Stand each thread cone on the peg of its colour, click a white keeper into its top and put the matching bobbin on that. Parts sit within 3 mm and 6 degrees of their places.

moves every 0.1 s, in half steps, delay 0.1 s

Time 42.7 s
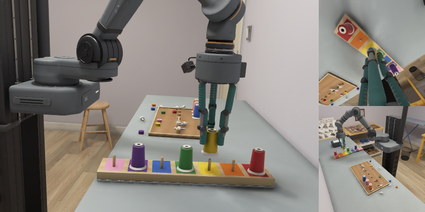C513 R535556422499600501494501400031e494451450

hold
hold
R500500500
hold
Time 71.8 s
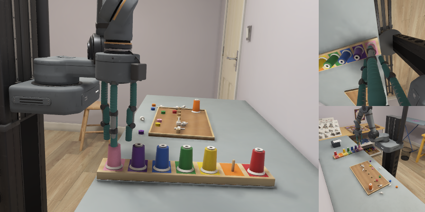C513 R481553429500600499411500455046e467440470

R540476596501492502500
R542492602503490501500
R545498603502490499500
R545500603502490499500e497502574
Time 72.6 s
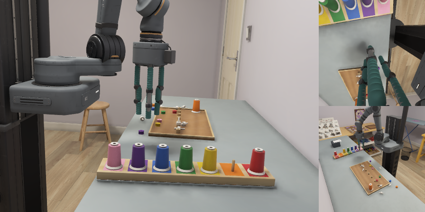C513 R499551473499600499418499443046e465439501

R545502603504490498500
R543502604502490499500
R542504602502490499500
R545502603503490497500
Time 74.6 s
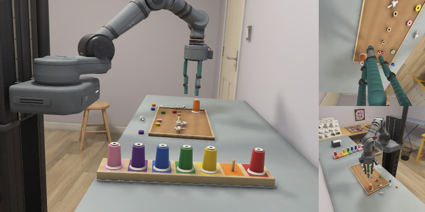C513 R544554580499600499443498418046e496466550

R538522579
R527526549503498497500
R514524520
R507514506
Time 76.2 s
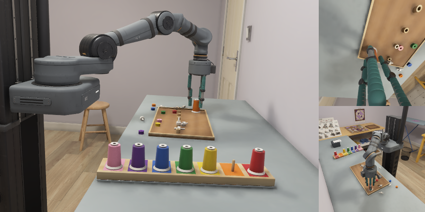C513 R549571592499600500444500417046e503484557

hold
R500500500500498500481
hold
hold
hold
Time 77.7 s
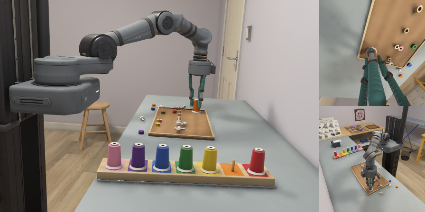C513 R549571592499600500445500416031e503483557

R500436471
R500432443500504500500
R501442416500506500500e481434454
R501460401498510501500e483442448
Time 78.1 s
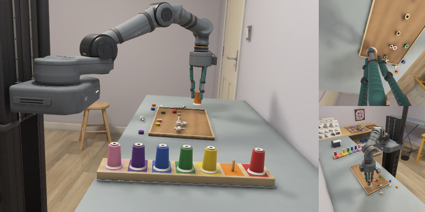C513 R549557584500600501443501418031e500470550

R498474395496510502500
R500484390496510502500
R501492387499510503500
R500496390499510503500
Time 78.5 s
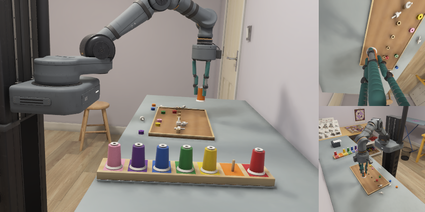C513 R549552561500600500437500422031e497460537

R500498390498510501500
R500498390498510501500
R500498390498510501500
R501498392498510501500
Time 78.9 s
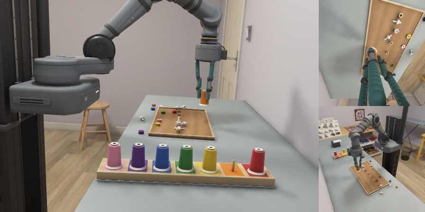C513 R550551537500600501432500427031e496454524

R501500392500512500500
R500498390500512500500
R502498389498510501500
R500498390498510501500
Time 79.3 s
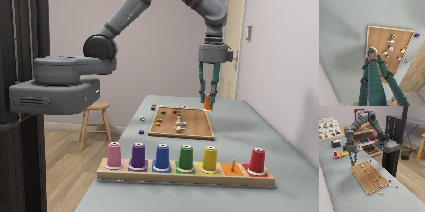C513 R550551511500600501425500434031e496452511

R501500392498510501500e505502449
R501498392498510501500
R501498392498510501500
R500500390500510500500
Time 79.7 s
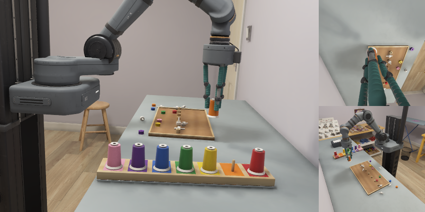C513 R550551490499600500421500439031e498452499

R502500389500510500500
R502498389499510498500
R501498392497510499500
R501498392498510501500
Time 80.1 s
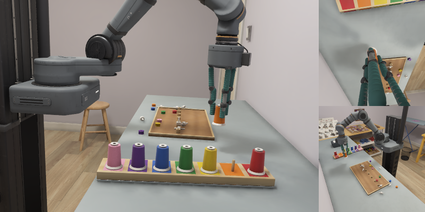C513 R550551463500600500416500446031e500454485

R501498392498510501500
R501498392500512500500
R501500392500510500500
R501504392499508498500
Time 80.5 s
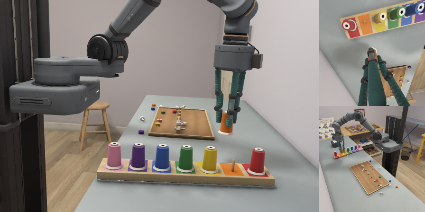C513 R550550443499600501412499452031e504458470

R501514401499506498500
R501522416499504498500
R502526451
R500524480
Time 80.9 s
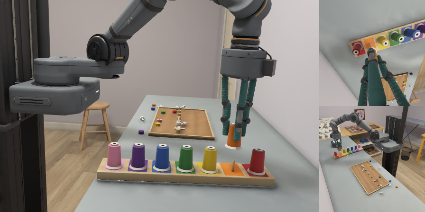C513 R550554423499600501411500455031e506463457

R499514498
R501504502
hold
hold
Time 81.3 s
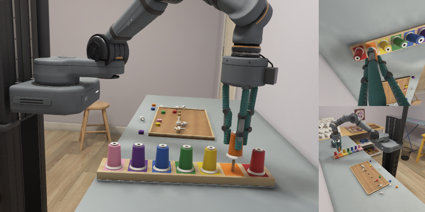C513 R550557422500600500411500455031e506464457

hold
R500500500
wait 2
R498510501
R496520500
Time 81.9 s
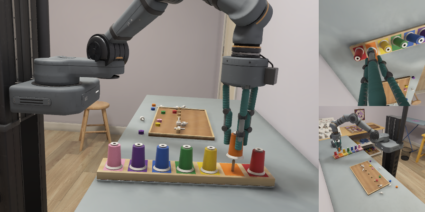C513 R550557422500600500411500455031e506464456

R497530499
R500536500
R500536500
R500528500
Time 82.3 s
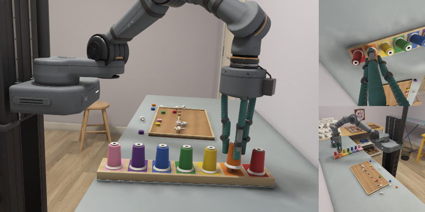C513 R550565422500600500411500455031e508467456

R500516500
hold
hold
R500502500500502500511
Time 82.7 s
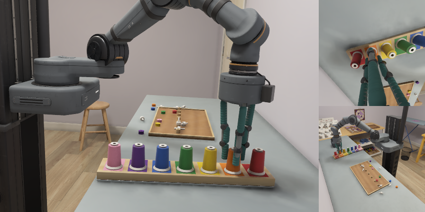C513 R550566422500600500411500455031e508468455

hold
R500502500500500500500
hold
hold
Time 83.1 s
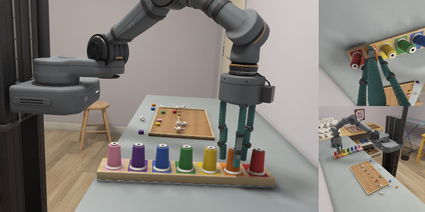C513 R550567422500600500410500456042e508468455

hold
R500488500
R500468500
R497448512500498500489
R492434535500494500500
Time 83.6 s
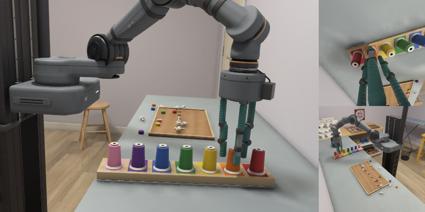C513 R550562422500600500410500455042e506465457

R484442562500486500500
R477466585501476502500e474464569
R474488598501470502500
R475500604501468502500
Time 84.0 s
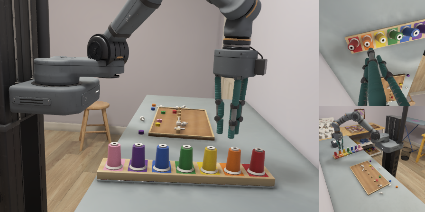C513 R546552437500600500417500444031e500456471

R474504602499468503500
R473506600501470502500
R475506599501470502500
R475506599501468502500
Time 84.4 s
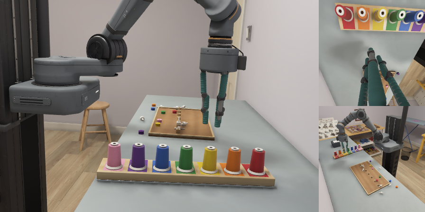C513 R540553461500600500435500424031e494450486

R474506602501468502500
R474508602501468502500
R474508602500468500500
R475506599502470499500
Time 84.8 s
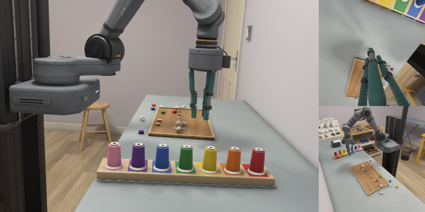C513 R535554480500600500452499412031e488447499

R475506599503470501500
R476506601501468502500
R474510602501468502500
R473512600500468500500
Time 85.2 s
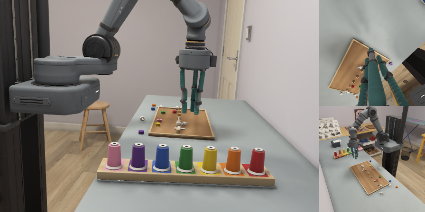C513 R530556502500600500474500403031e483445511

R476520592500474500500
R479530580502480499500
R486534557503486501500
R493530527
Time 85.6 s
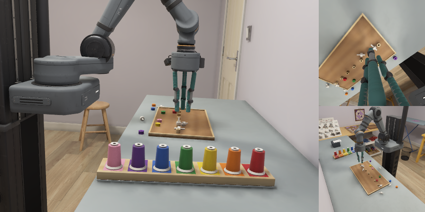C513 R525561521500600500492500400031e482446520

R499520507
R500508500
R500502500
hold
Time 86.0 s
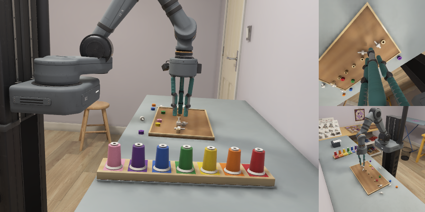C513 R524565523499600500493500400031e484447520

hold
hold
R496520500
R493540499499498498500
R496542500
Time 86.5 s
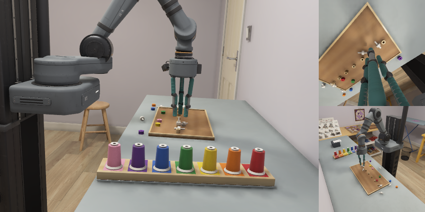C513 R524568523499600500493500400031e486449521

R498532501
R498518501
hold
hold
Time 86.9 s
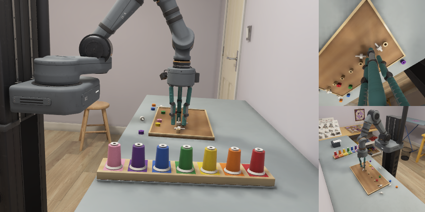C513 R523573523500600500494500400031e489451521

R500500500500500500469
hold
hold
hold
hold
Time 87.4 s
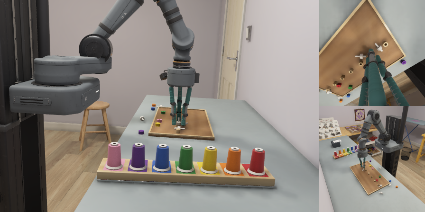C513 R523573523500600500494500400018e489451521

hold
hold
hold
hold
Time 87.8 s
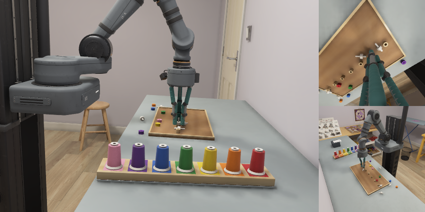C513 R523573523500600500494500400017e489451521

hold
R500478500
R498454496500502500500
R490430478500510500500
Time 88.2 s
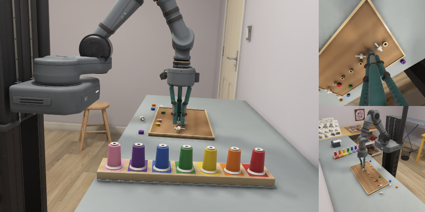C513 R523570523500600500494500400016e485448520

R480420456500520500500
R469428433501530502500
R459444415501536502500e440478470
R457460405499538503500
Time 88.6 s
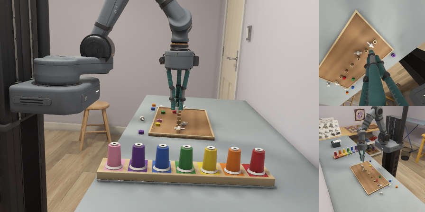C513 R517553509501600501474501404016e471441514

R453470403497540503500
R453480398499540503500
R452486395499540503500
R452492395499538503500
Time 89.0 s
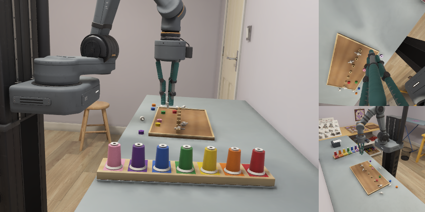C513 R509549491501600501450501413016e464439508

R451494397499538503500
R451496397499540503500
R452498395499540503500
R452500395498538501500
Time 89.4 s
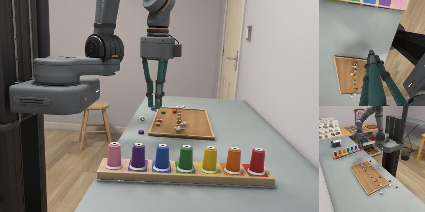C513 R498547466501600501425501434016e463438500

R453498396498538501500
R453496396497538503500
R453498396499538503500
R453500396498538501500
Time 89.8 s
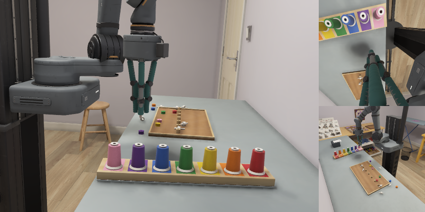C513 R489546447500600501411500454016e466439488

R452502399498538501500
R456510408498530501500
R463520420498520501500
R477526449498512501500
